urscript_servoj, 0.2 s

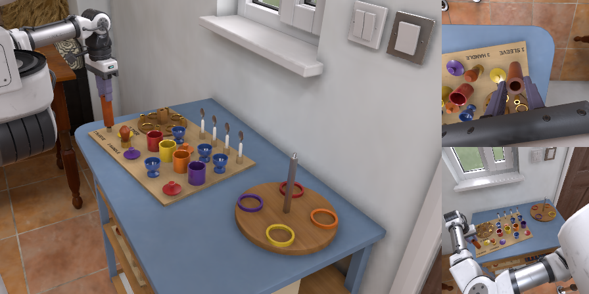R joints -92 90 86 86 -90 -94 5, 614 437 140, 0 -1 -100, -2 100 -1, 31. Torso joints 616. Base. Camera 96 -630 644, 59 62 -51, 73 -68 3
servoj([-1.6102, 1.5726, 1.5034, 1.4939, -1.5730, -1.6365, 0.0927])
rq_move(184)
set_torso([0.616])
set_base([0.000, 0.000, 0.0000])

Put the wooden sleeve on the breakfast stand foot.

servoj([-1.6055, 1.6352, 1.4604, 1.5732, -1.6410, -1.6796, 0.0021])
rq_move(206)
set_torso([0.614])
set_base([0.000, 0.000, -0.0001])
